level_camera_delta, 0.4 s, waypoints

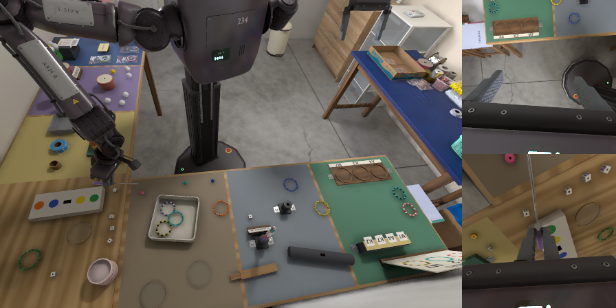R -368 693 337, -29 94 -18, -13 -23 -96, 11. L 468 337 740, 7 90 -42, -100 8 -1, 110. Base. Camera 794, 7 82 56, 100 -8 0

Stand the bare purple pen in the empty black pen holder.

R648483465475514469489 L501500500500500500500 B500500500
